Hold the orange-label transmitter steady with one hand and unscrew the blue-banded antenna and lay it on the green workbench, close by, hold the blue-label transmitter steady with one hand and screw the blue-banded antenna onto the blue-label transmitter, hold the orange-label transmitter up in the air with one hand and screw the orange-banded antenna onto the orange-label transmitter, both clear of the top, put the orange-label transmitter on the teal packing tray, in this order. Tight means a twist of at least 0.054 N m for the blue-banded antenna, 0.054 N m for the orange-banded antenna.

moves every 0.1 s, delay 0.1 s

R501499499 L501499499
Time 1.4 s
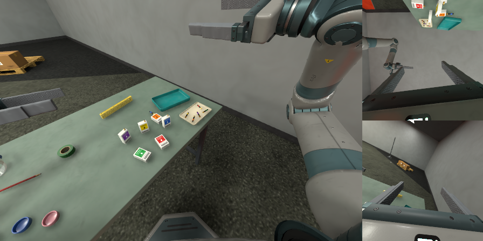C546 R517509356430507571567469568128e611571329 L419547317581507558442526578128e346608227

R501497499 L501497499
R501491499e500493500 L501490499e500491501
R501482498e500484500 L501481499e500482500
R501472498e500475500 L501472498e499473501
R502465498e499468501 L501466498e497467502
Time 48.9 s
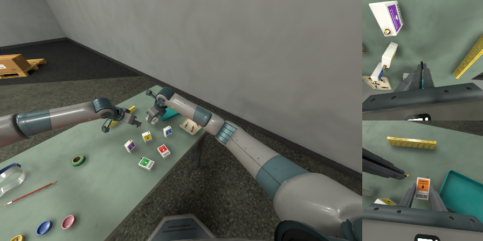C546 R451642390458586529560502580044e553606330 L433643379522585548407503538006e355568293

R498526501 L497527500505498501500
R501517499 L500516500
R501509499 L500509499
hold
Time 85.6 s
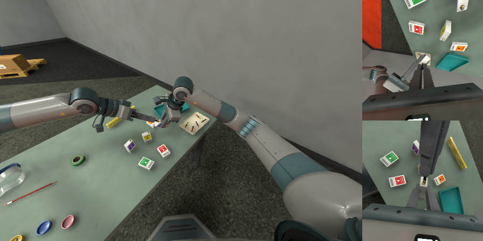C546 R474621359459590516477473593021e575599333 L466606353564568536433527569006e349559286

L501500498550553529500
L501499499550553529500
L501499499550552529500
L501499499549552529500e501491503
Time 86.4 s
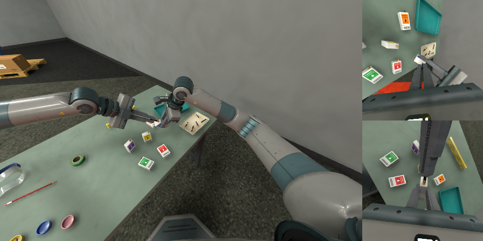C546 R474621359459590517477472593021e575599333 L466606353564568536546429553006e349554287

L501499499550552529500
L501499499550552528500
L501499499550552528500e502491502
L501499499549552528500
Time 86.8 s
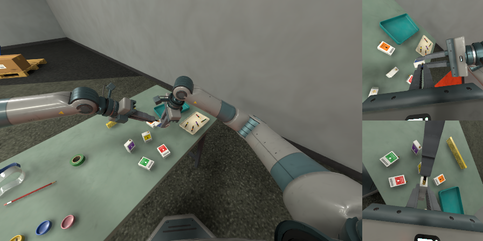C546 R474620359459590517477473593021e575599333 L466605353564568536577440476006e349552287

L501499499540542523500
L501499499526527515510
hold
hold
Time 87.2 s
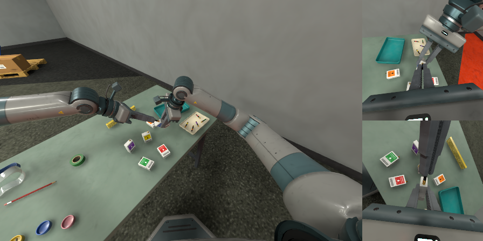C546 R474620359459590517477473593021e575599333 L466605353564568536561482423007e349550287

hold
hold
hold
L502500499485484492500
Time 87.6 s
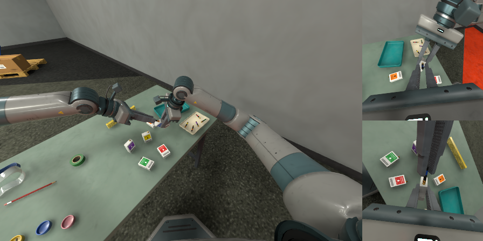C546 R474620359459590516477473593021e575599333 L466605353564568536558487420016e349549287

L503500500469468483500
L503501500457455476500e501507503
L503502500453450474500
L504502500451448473500
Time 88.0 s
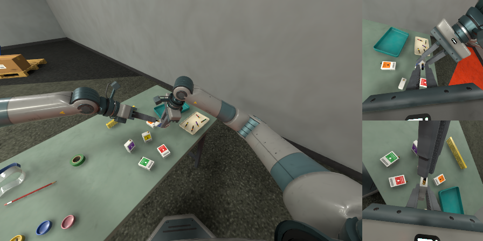C546 R474621359459590516477473593021e575599333 L466606353564568535575454452016e350551287

L504502500451447472500
L504501501451447472500e502509504
Re499501501 L503501501451447472500e502508503
L504501500450447472500
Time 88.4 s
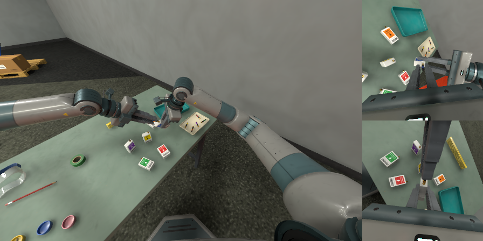C546 R474621359459590516477473593021e575599333 L467607354564568536562427528016e350554288

L504501500450447472500
L504502500451448472500
L504501500451448472500e501510502
L504501500451447472500e501510502
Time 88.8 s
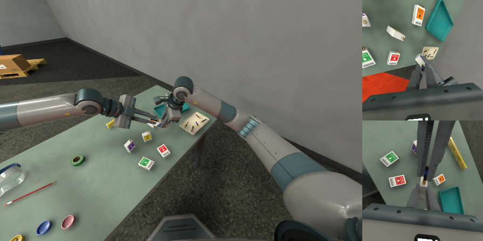C546 R474620359459590516477473593021e575599333 L468608354564568535507449586016e351557289

L504501500450447472500e504510504
L504502500450447472500e503511503
L504501501451447472500e503511503
L503502500451447472500e503513502
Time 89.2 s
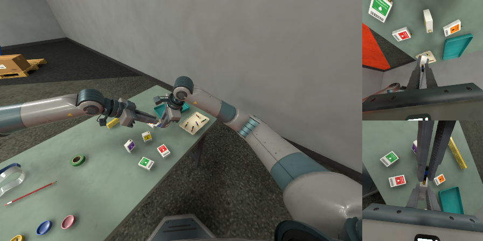C546 R474621359459590516477473593021e575599333 L469608354564568535447507584016e351560289

L503501501451447472500
L503502500451447472500
L504501500451447472500e502512502
L504502500450447472500e503510503
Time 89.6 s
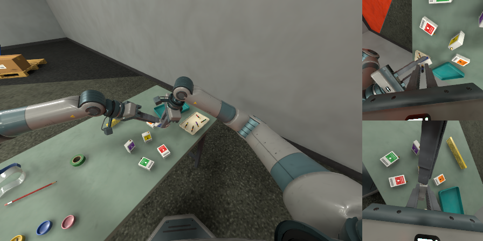C546 R474621359459590516477473593021e575599333 L469609355564568536423559525016e352565289

L504502500450447472500
L504501501450447472500
L504501501451447472500
R501499499 L503501500452449473500e505513503
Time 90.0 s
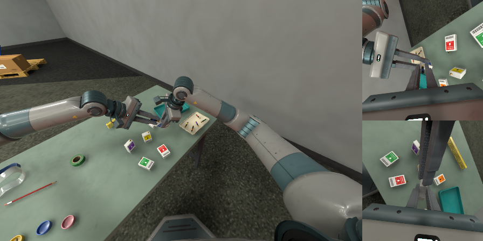C546 R474621359459590516477473593021e575599333 L470610355564568536453572448016e353568290

L503501500463461479500
L502500499477476487484
hold
L501499499
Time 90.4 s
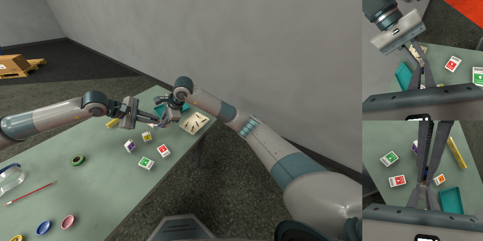C546 R474621359459590517478473594021e575599333 L471610356564568536496550413008e353571290

hold
L501499499501501501500
L501499499513513507500
L501499499528529516500
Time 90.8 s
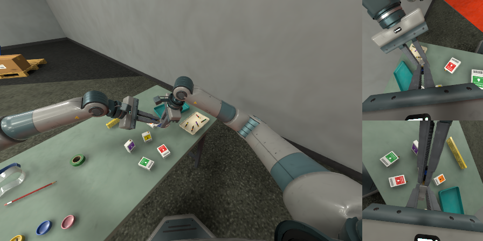C546 R474621359459590516478473594021e575599333 L471610356564568536497549413008e353572290

L501499499540542523500e499489502
L501499499546548526500
L501499499548551527500
L501499499549552528500
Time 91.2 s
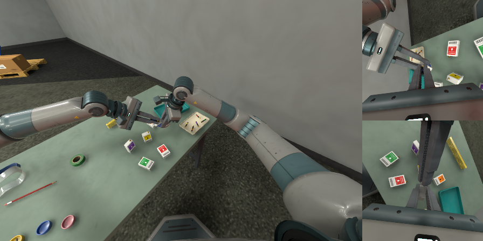C546 R474621359459590516478473594021e575599333 L471610356564568536451572451008e353569291

L501499499550552528500e500489502
L501499499550552528500
L501499499550553528500
L501499499550553529500e502487504
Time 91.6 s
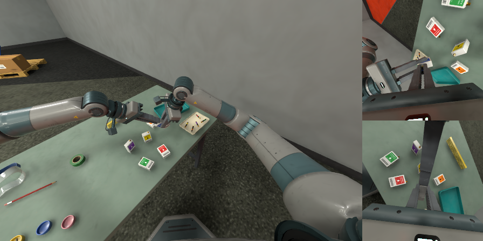C546 R474621359459590516477473593021e575599333 L471611356564568536423558527008e353566291

L501499499550553528500
L501498499550553528500
L501499499550552528500e500487502
L501499499550552528500
